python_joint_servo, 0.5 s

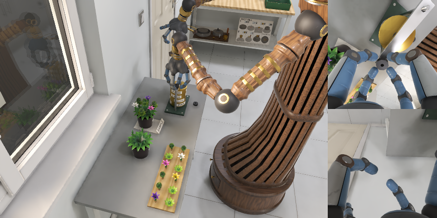R joints 68 75 -99 120 55 -80 19, 661 -331 279, 35 -5 -94, 76 60 25, 36, tips 0 -28 163, 146 0 157, 0 28 162, -146 0 157. L joints 31 46 -76 105 48 -111 129, 609 43 208, 0 0 -100, -37 -93 0, 38, tips 0 29 179, 29 0 179, 0 -29 179, -29 0 178. Torso joints 458. Camera 617 1286 1098, 4 -75 -66, -100 -6 2
right.servo_j([1.182, 1.316, -1.721, 2.100, 0.953, -1.405, 0.333])
right.gripper.move(0.036)
right.move_thumb(0.000, -0.028, 0.163)
right.move_index(0.146, 0.000, 0.157)
right.move_middle(0.000, 0.028, 0.162)
right.move_ring(-0.146, 0.000, 0.157)
left.servo_j([0.539, 0.799, -1.318, 1.838, 0.837, -1.929, 2.245])
left.gripper.move(0.038)
left.move_thumb(0.000, 0.029, 0.179)
left.move_index(0.029, 0.000, 0.179)
left.move_middle(0.000, -0.029, 0.179)
left.move_ring(-0.029, 0.000, 0.178)
torso.move(0.458)

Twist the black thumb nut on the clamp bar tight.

right.move_middle(0.000, 0.027, 0.162)
right.move_ring(-0.146, 0.000, 0.158)
left.servo_j([0.483, 0.693, -1.185, 1.837, 0.713, -2.017, 2.805])
left.gripper.move(0.013)
left.move_thumb(0.000, 0.015, 0.174)
left.move_index(0.011, 0.000, 0.172)
left.move_middle(-0.001, -0.012, 0.172)
left.move_ring(-0.013, 0.000, 0.172)
